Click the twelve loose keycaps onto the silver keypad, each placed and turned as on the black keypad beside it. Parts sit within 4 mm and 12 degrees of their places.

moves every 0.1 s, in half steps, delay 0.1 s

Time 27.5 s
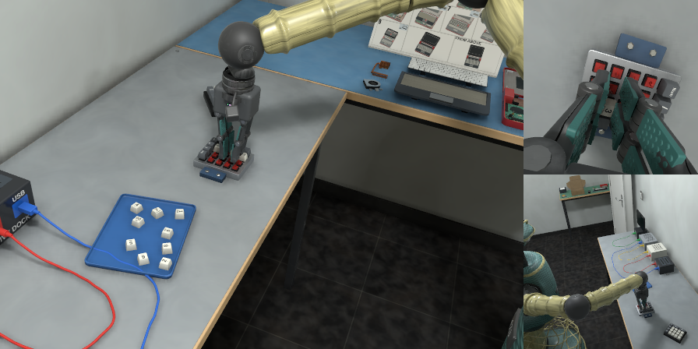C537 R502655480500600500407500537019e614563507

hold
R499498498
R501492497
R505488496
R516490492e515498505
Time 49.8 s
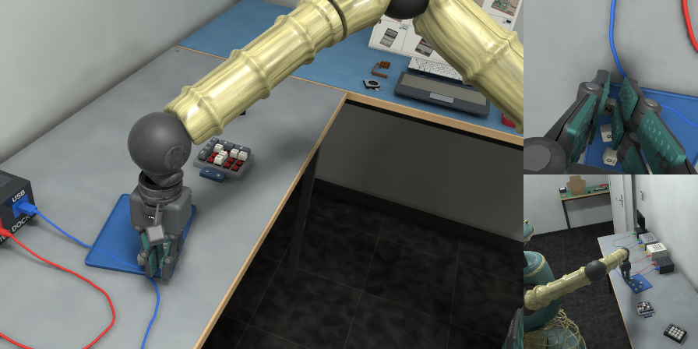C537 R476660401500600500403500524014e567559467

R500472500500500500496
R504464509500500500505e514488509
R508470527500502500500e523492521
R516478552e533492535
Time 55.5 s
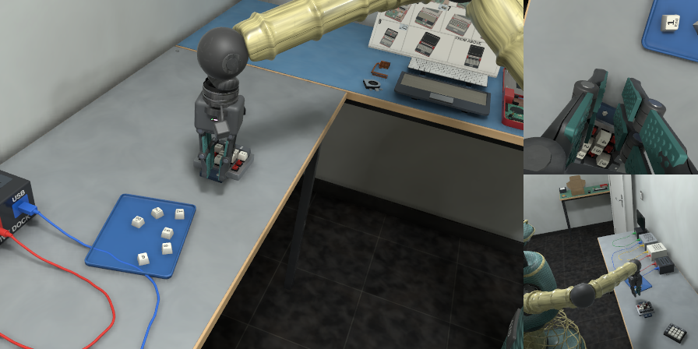C537 R493650453500600500401500515020e602559498

R451506395500468500500e426506451
R451508395501468502500e427508449
R449508395499468503500e428510446
R452510396498468501500e429514444
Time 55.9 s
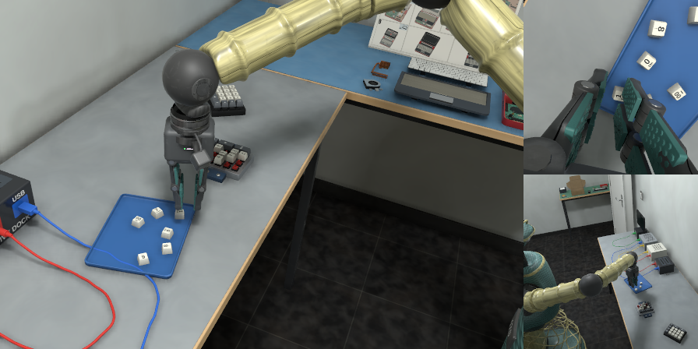C537 R482651430500600500400500491020e585560488

R452512398500470500500e430518441
R458512407501472502500e438518445
R464512422499476503500e450516453
R475512445498482501500e464516467
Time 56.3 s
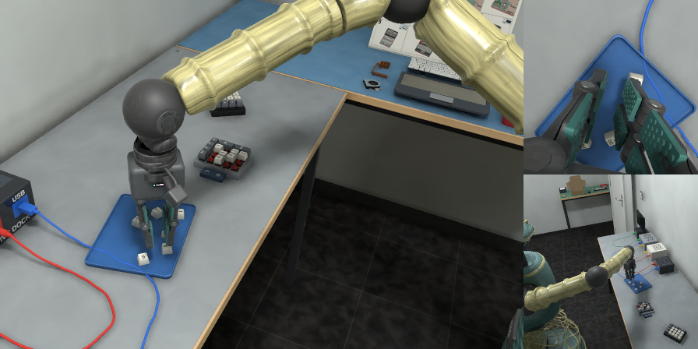C537 R472653409500600500405500469020e570564475

R485516465500488500500
R491510482
hold
hold
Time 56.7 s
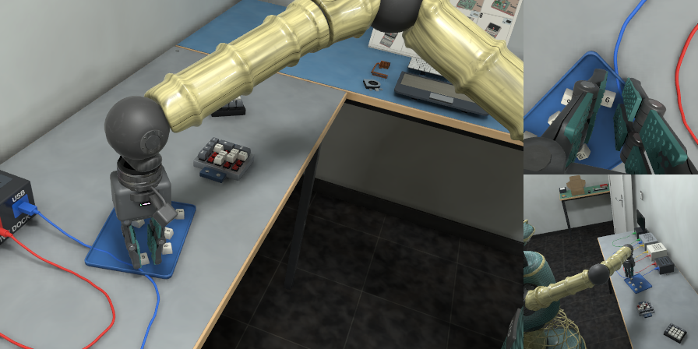C537 R469656402500600500408501462020e564566469

hold
R500512500
R500522500
R501524502
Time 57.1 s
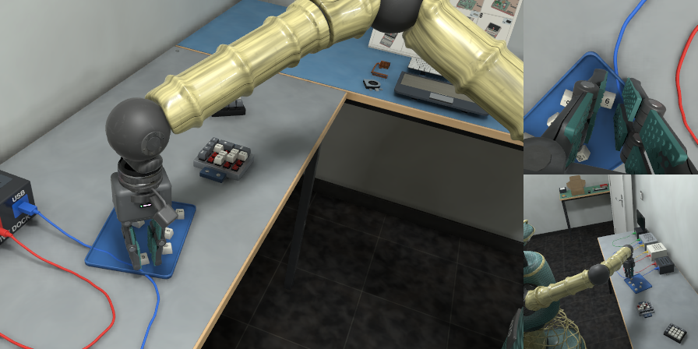C537 R469658403500600500408500462020e563567469

R503516501
R502508499
hold
hold
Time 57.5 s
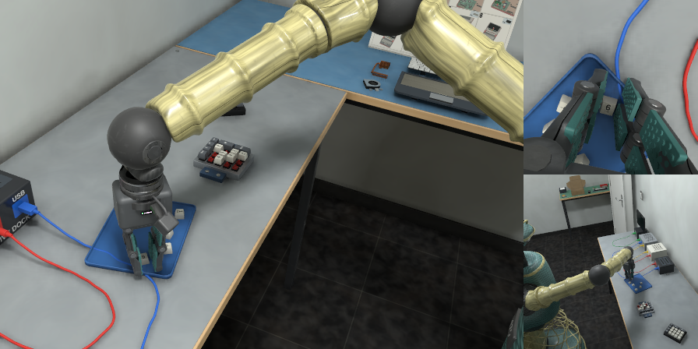C537 R469660403500600500407500462020e563568469

hold
R500500500500500500490
hold
hold
hold
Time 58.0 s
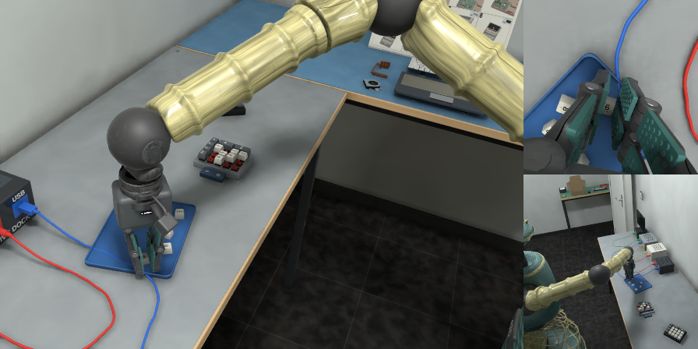C537 R469660403500600500407500462014e563568469

R500490500
R500474500
R504466509500508500500e514486508
R510470526500522500500e522486517
R515478550500540500500e532480526
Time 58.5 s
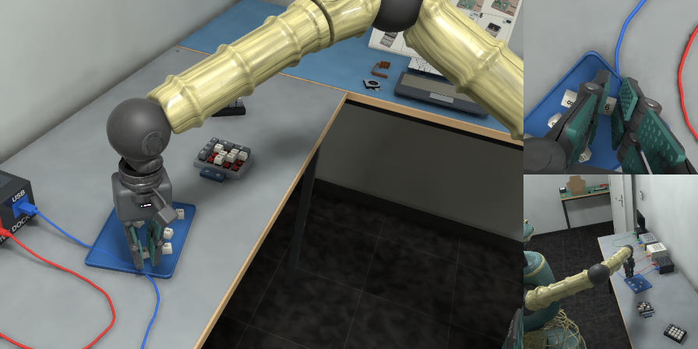C537 R469656404500600500407500464013e564566469

R522480573500558500500e543472535
R527480588500570500500e554468539
R530482600500578500500e558468540
R532486606499584498500e560470539
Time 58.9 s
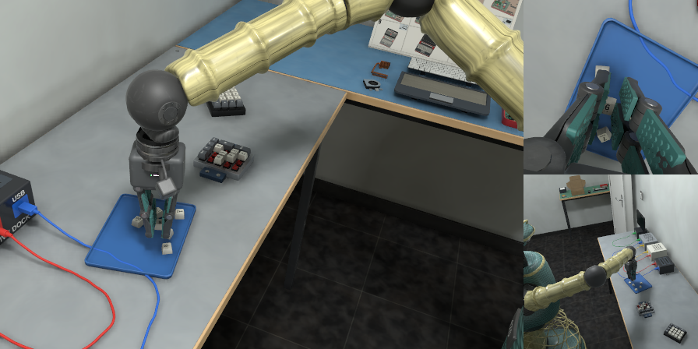C537 R475651421500600500401500512013e577558479

R532488606499586498500e559472535
R531492604502584499500e557472532
R532494601502582499500e554476529
R531496604500584500500e552476525
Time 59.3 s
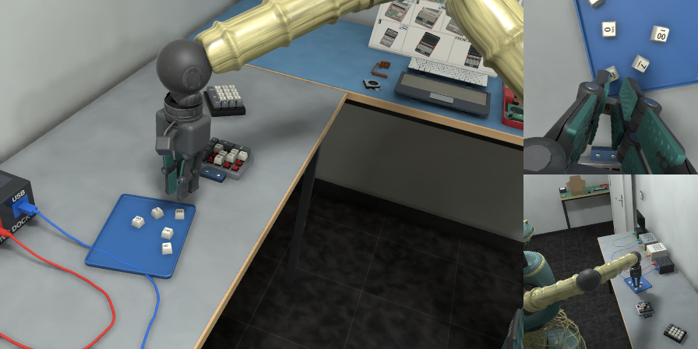C537 R481649441500600500422500563013e587554485

R532498606499584498500e550480524
R532500606501584497500e545484521
R531504604502584499500e543484518
R529506598502580499500e537486514
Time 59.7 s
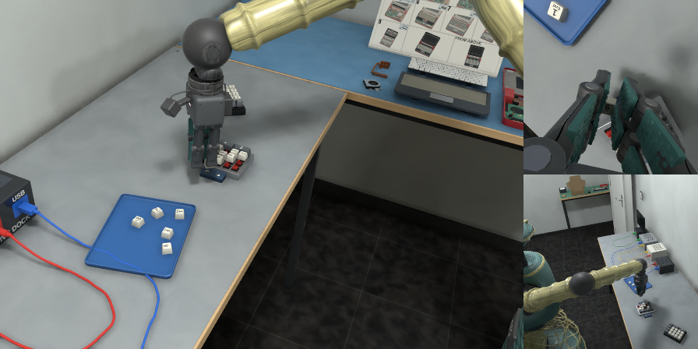C537 R489649467500600500483500599013e600549491

R526506584502570499500e530490510
R521508567500554500500
R513510546500538500500
R506508528502522499500
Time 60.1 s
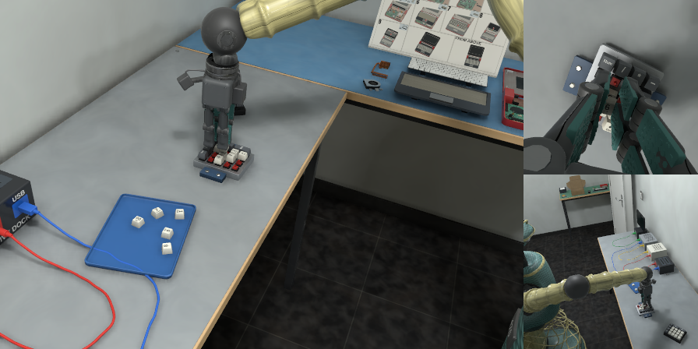C537 R494650483500600499527501596013e605548493

R504504509502508499500
hold
R501498497500500500500
hold
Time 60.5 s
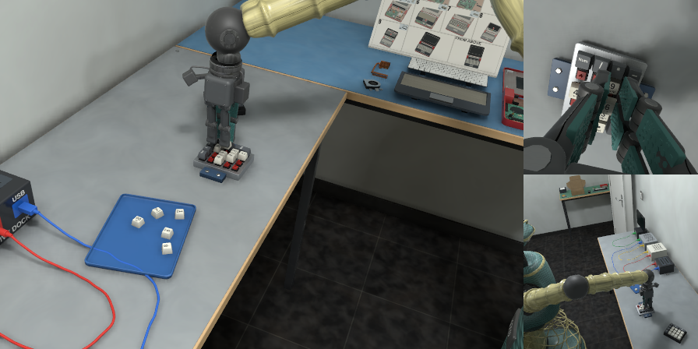C537 R495651487500600500537500593013e606547493

R499504498
R502512499500502500500
R502518499
R500516500
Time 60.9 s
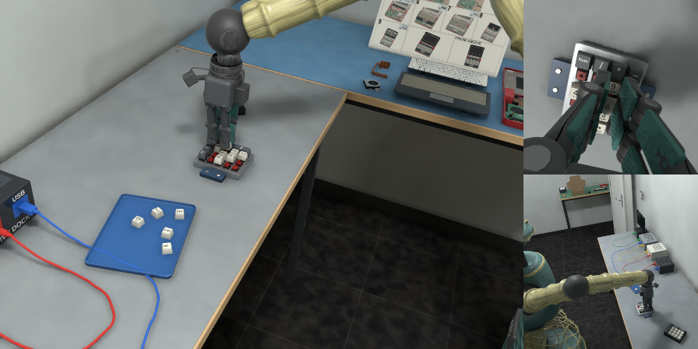C537 R495653487500600500537500593013e606548493

R499510498
hold
hold
R499502498500500500511
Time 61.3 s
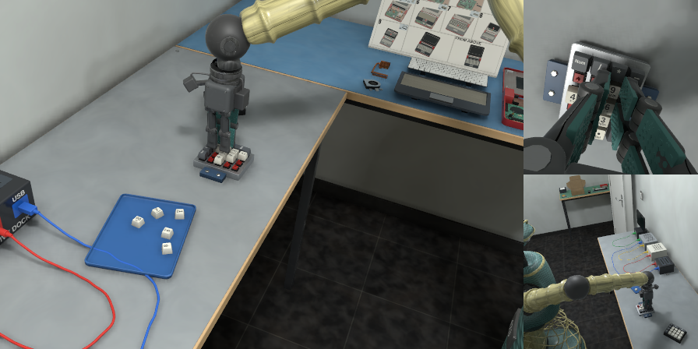C537 R495655487500600500538500593013e605548493

hold
hold
R501502502
R501498502501500504500
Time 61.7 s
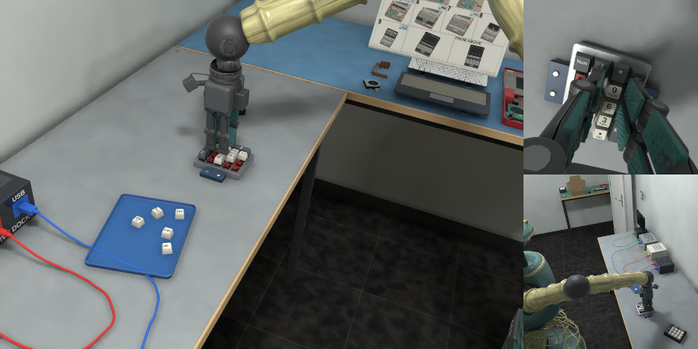C537 R495655486500600500538500593024e605548493

R503490501505500513500
R505484507509500522500e545480511
R505482513511500530500e554478512
R505488518512500532500e554474507
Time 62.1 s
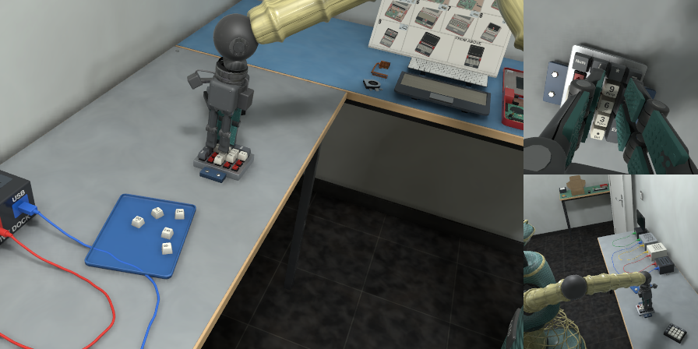C537 R496653487491600504538500593025e610546494

R506494515512500532500e548472501
R505500509509500524500e533478498
R503510501e511492500
R498526501501500504500e493506503
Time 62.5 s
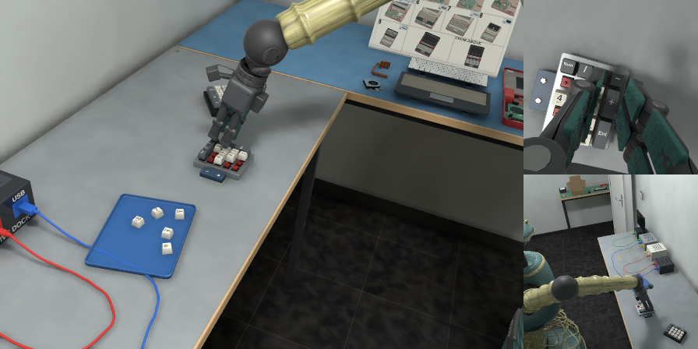C537 R497652490470594512538500593025e619540495

R496540506e484514504
R498540507
R497538510
hold
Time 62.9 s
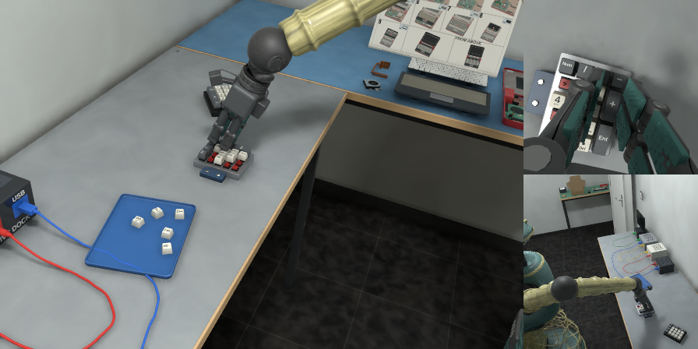C537 R497654490467594512537502593026e619542496

hold
R500500504
R499468498e508478486
R490458480502500495500e493480481
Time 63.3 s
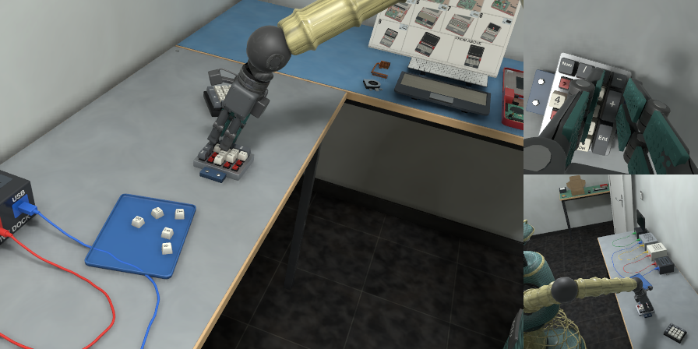C537 R497654491468594511538502593025e619542496

R478468459500502489500e467486476
R459488437496504484500e434496467
R444500421492504479500e413504458
R436504407491504476500e395516450
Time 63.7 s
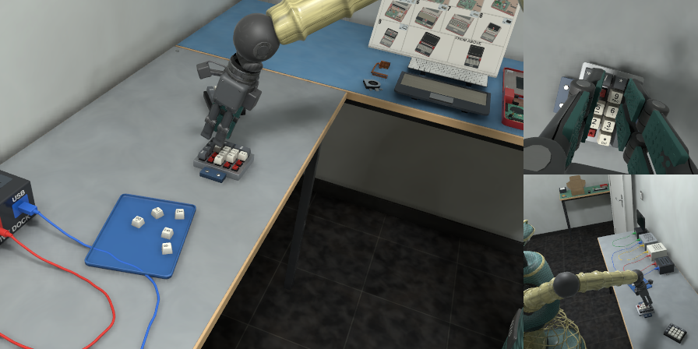C537 R492648483475596510539500592025e613539491

R433504397490504474500e391524445
R432508395488504475500e390530442
R432512395490504478500e395536439
R433514397493504488500e409530436
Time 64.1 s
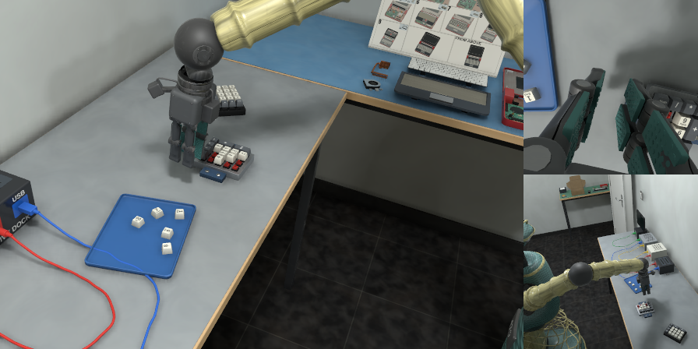C537 R477649461494600503542500591025e589544479

R436516396497504497500e422522436
R445516407500506500500e437516441
R453516422e448516449
R464518445
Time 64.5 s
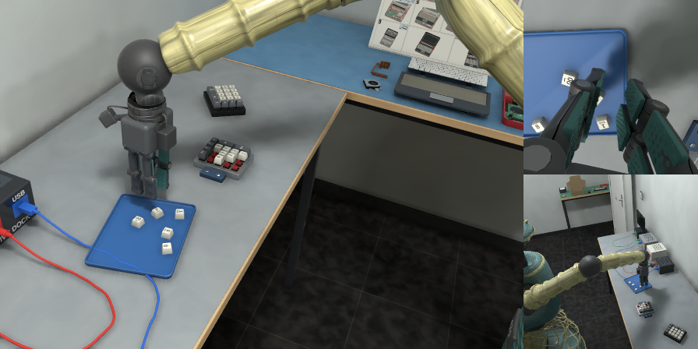C537 R464652439501600500545500589025e571550465

R477516464499502503500
R489510483
R498502494
hold
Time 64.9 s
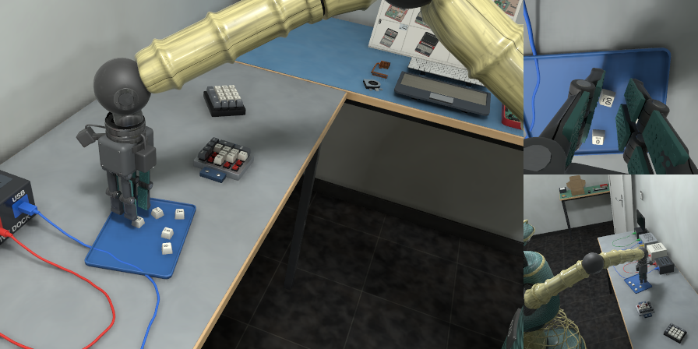C537 R458656430500600500546500589025e565552459

hold
R500510500500500500495
R500522500
R500524500
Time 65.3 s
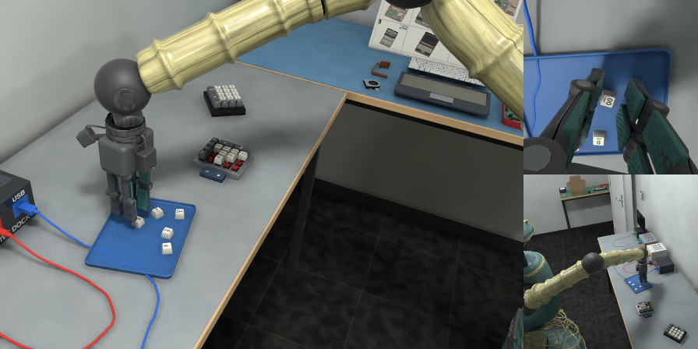C537 R458657430500600500546500589021e565553459

R501516502
hold
R500502500
hold
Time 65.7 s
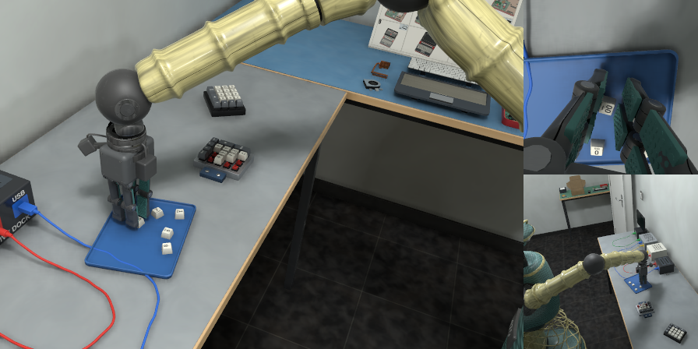C537 R458660430500600500546500589020e564554459

hold
R502500499500500500490
hold
hold
hold
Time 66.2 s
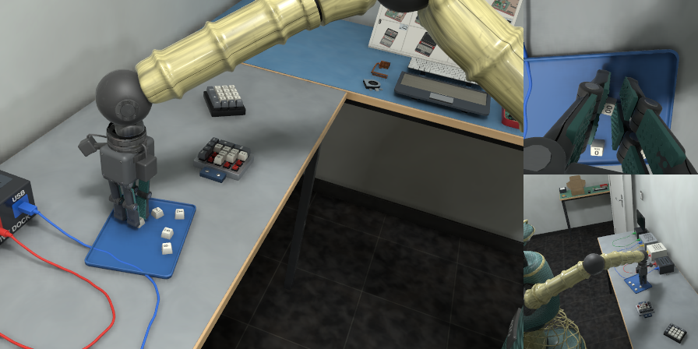C537 R458660430500600500546500589014e564554459

R500496500
R500482500500500500496
R501466502500498500505e510490505
R513464512500486500500e520488518
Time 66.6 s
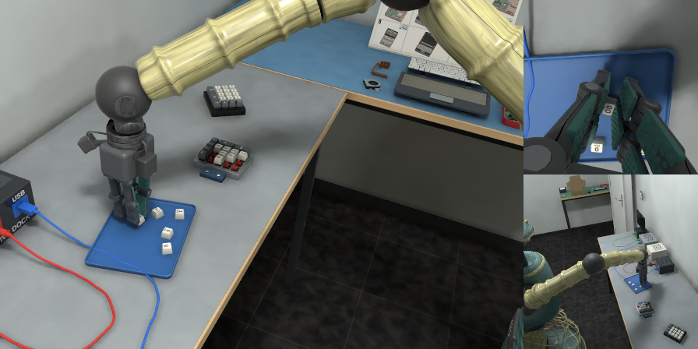C537 R458658431500600500546500589014e565553459

R527472526500470500500e533488535
R547476544500452500500e549490556
R563478559500436500500e565494574
R573480568500424500500e575500583
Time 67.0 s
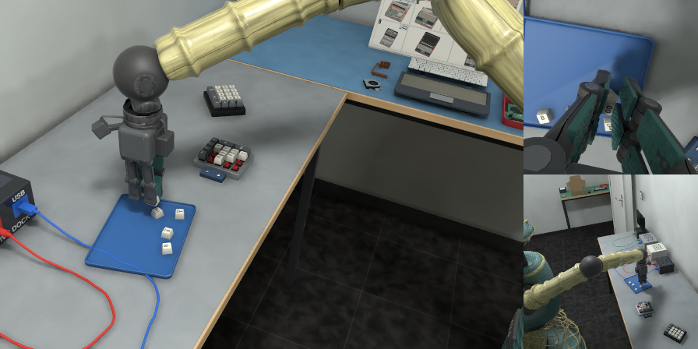C537 R468651440499600500513500599014e576550471

R579484572499418498500e580506587
R581490576501416497500e582514586
R580494574500416500500e585520581
R580498574500416500500e587524576
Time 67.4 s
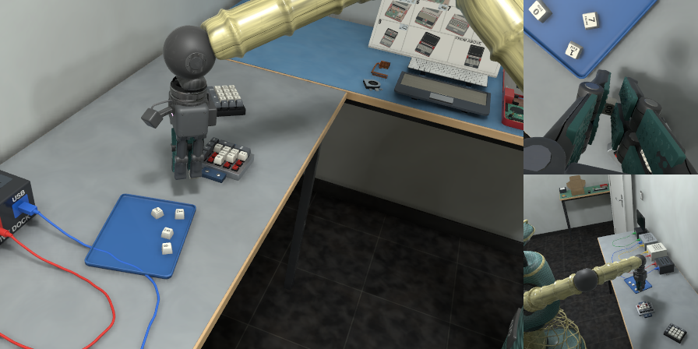C537 R485649456499600500452500588014e594552489

R580502574501418497500e586528572
R570506565501426497500e575530561
R558510555499438498500
R543512539500454500500
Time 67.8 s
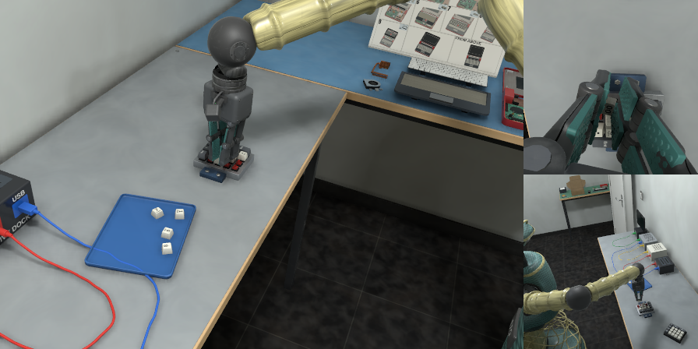C537 R499649469500600500416500554014e608557501

R529510525502470499500
R513506512502484499500
hold
hold
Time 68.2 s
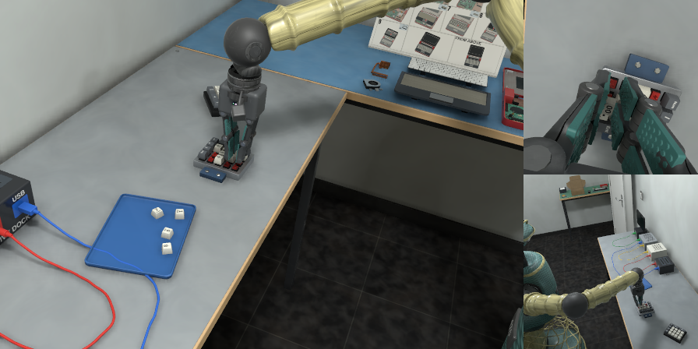C537 R504651474500600500407500536013e615560506

hold
R500510500
R500518500
R500520500
R499514498
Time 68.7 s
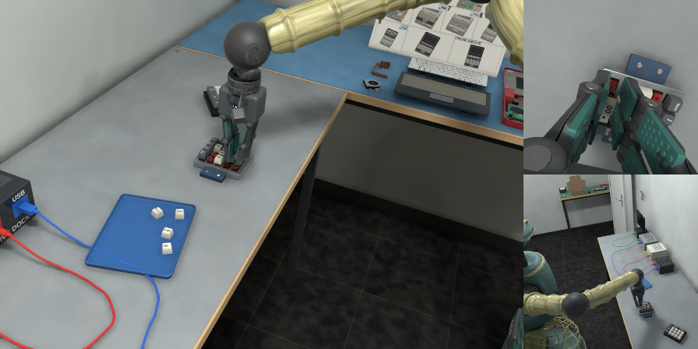C537 R504653474500600500407500537013e615561506

R501508497
hold
hold
hold
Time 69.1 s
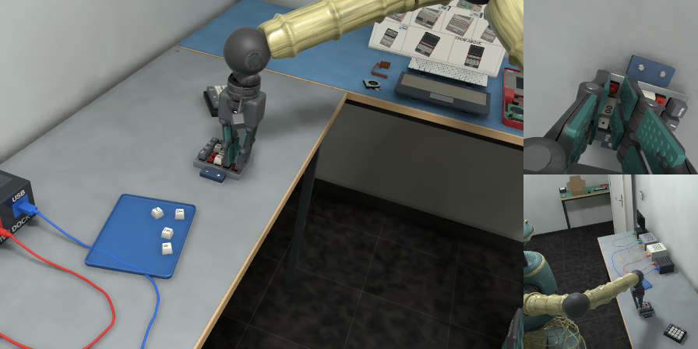C537 R504655474500600500407500537014e615561506

R500500500500500500510
R499500498500500500506e500510504
Re500510504
hold
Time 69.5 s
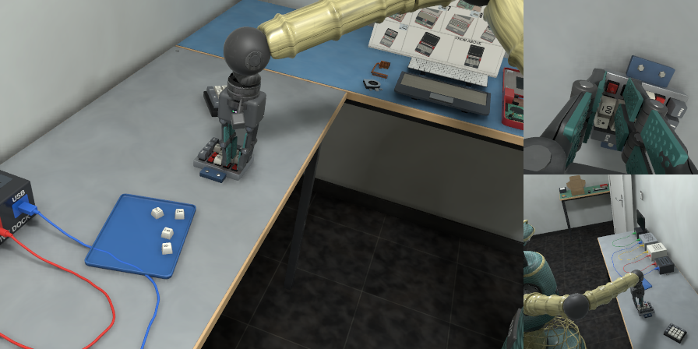C537 R504655474500600500407500536020e615562506

R500496500
R502488499
R509488495
R517492489
